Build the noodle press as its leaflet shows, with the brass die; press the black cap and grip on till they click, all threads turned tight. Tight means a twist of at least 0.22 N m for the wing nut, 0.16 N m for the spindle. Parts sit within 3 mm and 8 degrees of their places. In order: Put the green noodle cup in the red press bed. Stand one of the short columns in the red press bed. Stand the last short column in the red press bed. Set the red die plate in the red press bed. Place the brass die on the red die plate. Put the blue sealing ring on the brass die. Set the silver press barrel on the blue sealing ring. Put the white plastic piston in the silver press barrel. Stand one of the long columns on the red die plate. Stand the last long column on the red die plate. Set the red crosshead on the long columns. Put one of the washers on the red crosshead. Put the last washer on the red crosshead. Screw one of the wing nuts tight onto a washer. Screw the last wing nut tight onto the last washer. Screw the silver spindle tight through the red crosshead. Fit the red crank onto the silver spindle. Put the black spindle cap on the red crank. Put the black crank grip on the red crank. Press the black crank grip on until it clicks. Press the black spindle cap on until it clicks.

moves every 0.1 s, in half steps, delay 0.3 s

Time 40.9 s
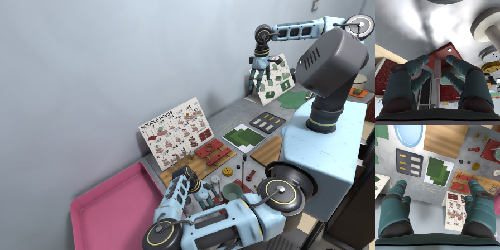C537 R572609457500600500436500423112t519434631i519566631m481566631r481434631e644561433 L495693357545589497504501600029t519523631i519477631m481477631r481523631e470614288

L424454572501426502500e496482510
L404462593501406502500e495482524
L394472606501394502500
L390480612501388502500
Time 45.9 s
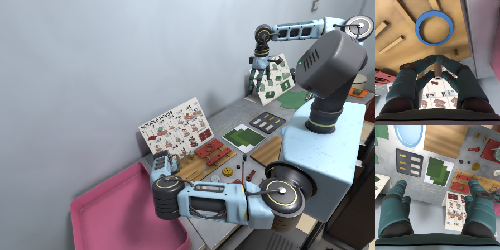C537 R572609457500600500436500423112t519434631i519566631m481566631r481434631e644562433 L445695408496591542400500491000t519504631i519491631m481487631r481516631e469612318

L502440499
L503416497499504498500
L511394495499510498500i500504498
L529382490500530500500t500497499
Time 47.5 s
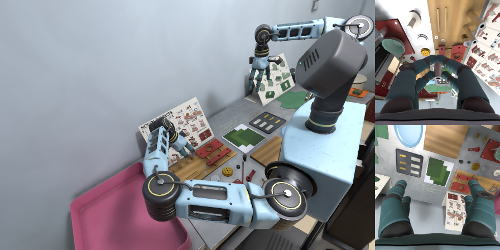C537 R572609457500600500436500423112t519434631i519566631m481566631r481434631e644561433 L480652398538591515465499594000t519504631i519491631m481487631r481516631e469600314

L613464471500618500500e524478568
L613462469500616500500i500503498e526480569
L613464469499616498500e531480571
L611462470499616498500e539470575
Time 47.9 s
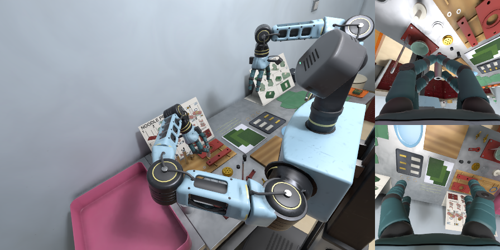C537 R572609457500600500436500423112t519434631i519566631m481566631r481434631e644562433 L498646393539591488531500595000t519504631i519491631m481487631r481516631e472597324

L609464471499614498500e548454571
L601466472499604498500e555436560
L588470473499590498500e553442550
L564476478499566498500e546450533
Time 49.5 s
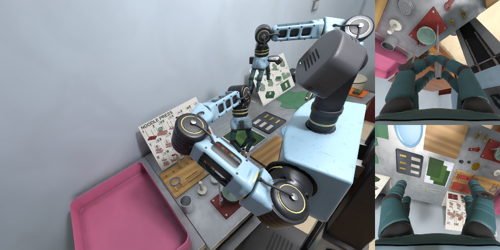C537 R572609458500600500436500423112t519434631i519566631m481566631r481434631e644561433 L534641382497591458600499492000t519504631i519491630m481487631r481516631e488583346

L498506496492500501500
L498508496
L501506497
L501504497
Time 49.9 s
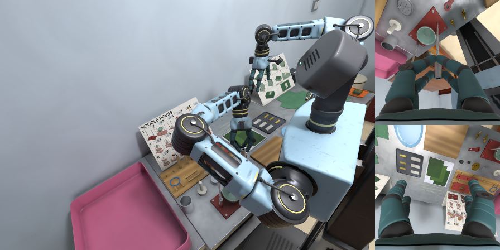C537 R572609458500600500436500423112t519434631i519566631m481566631r481434631e644561433 L533641382497590457600499492000t519504631i519491630m481487631r481516631e488583346

L501504497
L500504496
L501506497
L501506497
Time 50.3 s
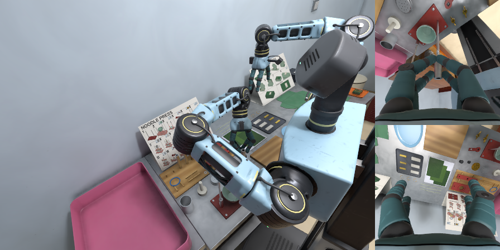C537 R572609458500600500436500423112t519434631i519566631m481566631r481434631e644561433 L534642382497589455600499492000t519504631i519491630m481487631r481516631e489584347

hold
L501502497
L500502496
hold
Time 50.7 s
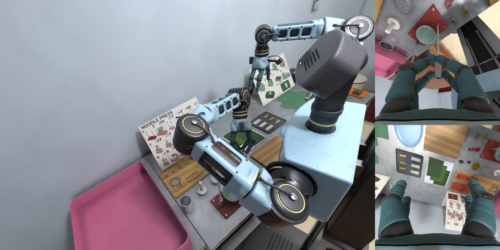C537 R572609458500600500436500423112t519434631i519566631m481566631r481434631e644561433 L534643382497589455600499492000t519504631i519491630m481487631r481516631e488584347

L498500496
hold
hold
hold
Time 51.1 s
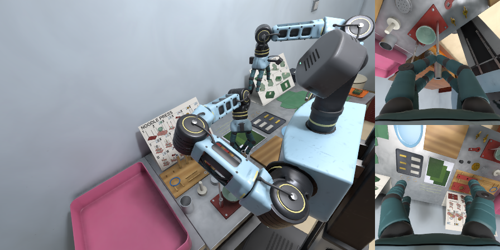C537 R572609458500600500436500423112t519434631i519566631m481566631r481434631e644561433 L534644382497589455600499492000t519504631i519491630m481487631r481516631e488584347

L501518497
L501540497
L501566497
L499582498
L499590498
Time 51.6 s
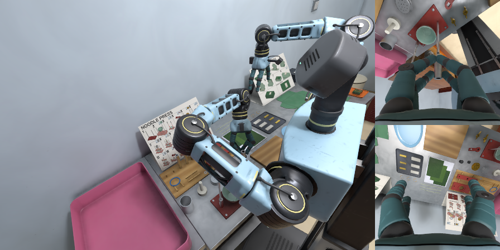C537 R572609458500600500436500423112t519434631i519566631m481566631r481434631e644561433 L533645382497589455600499492000t519504631i519491630m481487631r481516631e488585348

L501592497e501538517
L501592497e503538518
L501594497t500499499
L499594498
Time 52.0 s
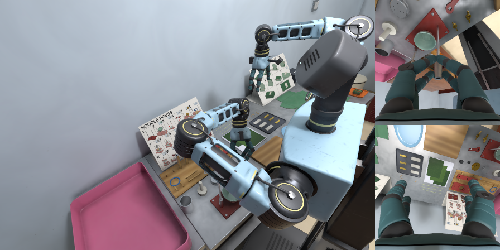C537 R572609458500600500436500423112t519434631i519566631m481566631r481434631e644561433 L533659383497589455600499492000t519504631i519491630m481487631r481516631e488592351

L499594498
L499592498t500498499
L501590497
L501580497
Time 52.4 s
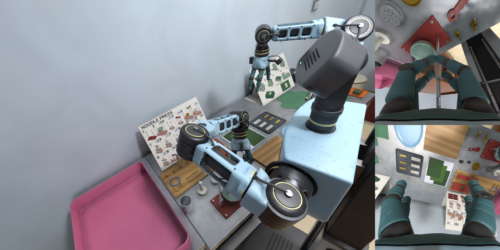C537 R572609458500600500436500423112t519434631i519566631m481566631r481434631e644561433 L533675382497589454600499492000t519505630i519491630m481487631r481516631e488600354

L499568498
L499550498
L499534498
hold
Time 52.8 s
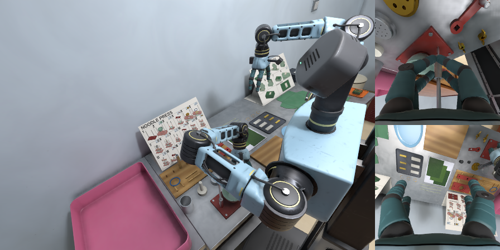C537 R572609458500600500436500423112t519434631i519566631m481566631r481434631e644561433 L533690383497589455600499492000t519504630i519491630m481487631r481516631e490608356

hold
L501502497
hold
hold
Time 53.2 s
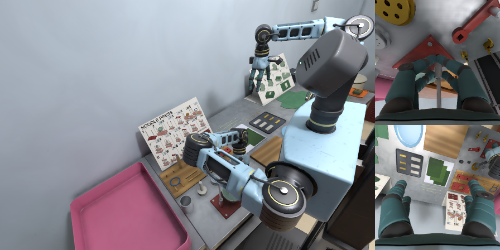C537 R572609458500600500436500423112t519434631i519566631m481566631r481434631e644561433 L533695382497589455600499492000t519504630i519491630m481487631r481516631e490610357

Lt500500499i500502499m500504498r500496498
Lt500508500i500495500m500498499r500500499
Lt500517501i500487501m500492500r500504500
L499498498t500518501i500485501m500491500r500506500
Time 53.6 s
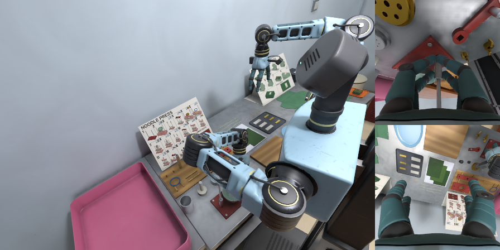C537 R572609458500600500436500423112t519434631i519566631m481566631r481434631e644561433 L533695382497589455600499492000t519505630i519491630m481487631r481516631e490610357

Lt500512501i500489501m500492501
Lt500505500
Lt500501500i500498500m500498500
hold
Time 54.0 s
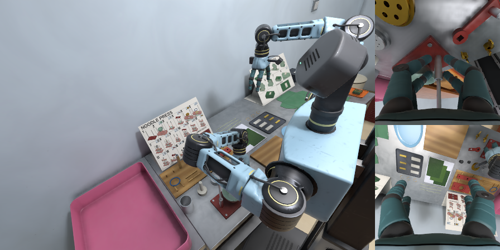C537 R572609458500600500436500423112t519434631i519566631m481566631r481434631e644561433 L533695383497589455600499492028t519523631i519478631m481479631r481521631e490610357

L501500497
Lt500499500i500501500
L502496506
L503488523
L504472531
L502454527
L501426517
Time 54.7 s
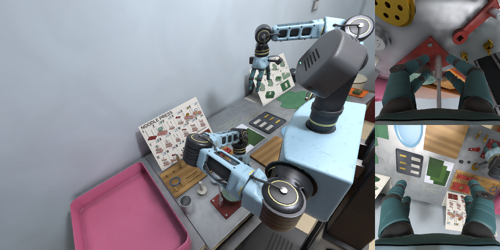C537 R572609458500600500436500423112t519434631i519566631m481566631r481434631e644561433 L534695384497589455600499492029t519523631i519477631m481478631r481523631e491610357

L500392506e496438491
L500362500
L501344497
L496342495
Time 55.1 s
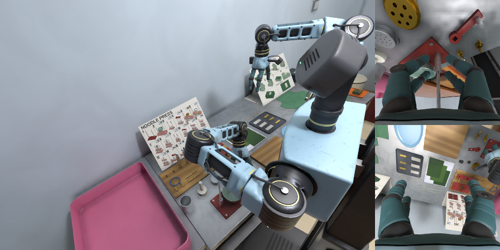C537 R572609458500600500436500423112t519434631i519566631m481566631r481434631e644561433 L534684388497589455600499492029t519523631i519477631m481478631r481523631e492605357

L487350490500500500500
L479378485
L471420482502500499500
L458458476504500498500
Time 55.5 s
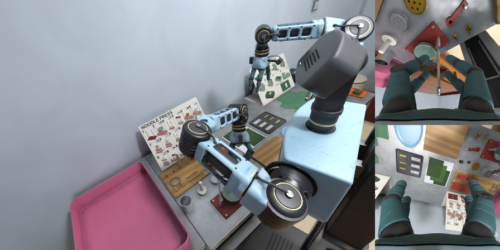C537 R572609458500600500436500423112t519434631i519566631m481566631r481434631e644562433 L533659388497590456600500492029t519523631i519477631m481478631r481523631e490592352

L440486470506500500500
L416502459511500500500e449492424
L389512444515500500500
L367516433519500499500
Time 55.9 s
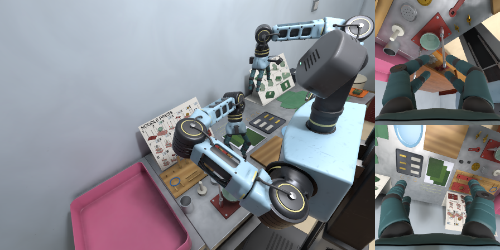C537 R572609458500600500436500423112t519434631i519566631m481566631r481434631e644562433 L527648385497591458600499492029t519523631i519477631m481478631r481523631e485587345

L354520428519500499500
L351522427519500499500
L349522426520500501500e467528351
L351522427520500501500e481530354
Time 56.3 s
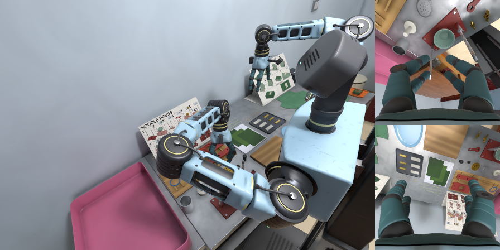C537 R572609458500600500436500423112t519434631i519566631m481566631r481434631e644562433 L506651376499595468600499492029t519523631i519477631m481477631r481523631e474588325

L349522428520502501500e495530362
L351524427520502501500
L349524426520500502500
L349524426522500502500
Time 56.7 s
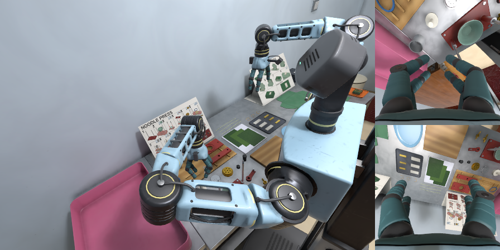C537 R572609457500600500436500423112t519434631i519566631m481566631r481434631e644561433 L481655364500598479600498492029t519523631i519477631m481477631r481523631e470593300

L349524426520500501500
L360522432520500501500
L379522442516500502500
L410526455512500502500
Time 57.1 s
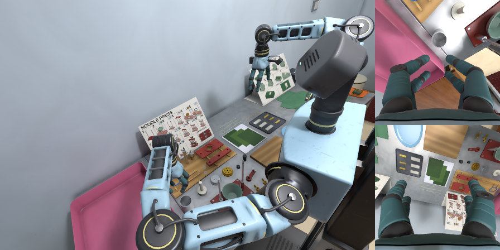C537 R572609457500600500436500423112t519434631i519566631m481566631r481434631e644562433 L456659353501600492600499492029t519523631i519477631m481477631r481523631e472600283

L446534473
L473532487503500503500
L491522495
hold
